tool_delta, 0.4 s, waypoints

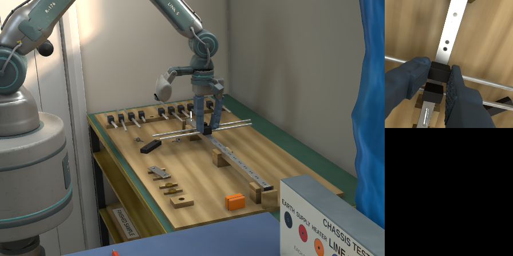R 0 622 1773, -5 100 -3, -94 -6 -33, 26. Base. Camera 707, -2 33 94, 100 5 0

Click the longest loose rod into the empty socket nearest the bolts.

R500501507499499500488 B500500500
